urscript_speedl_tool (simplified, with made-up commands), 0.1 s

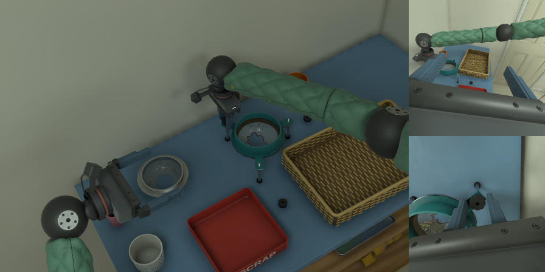R -42 1189 1042, 0 100 0, -48 0 88, 36. L -172 848 608, 83 13 55, 54 8 -84, 110. Camera 1288, -7 77 64, 100 9 0

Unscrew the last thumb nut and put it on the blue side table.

right: speedl(in_tool([0.000, 0.005, 0.005, -0.02, 0.01, 2.04]), a=5)
right: rq_move(171)
left: speedl(in_tool([0.000, 0.000, 0.000, 0.00, 0.00, 0.00]), a=5)
left: rq_move(0)
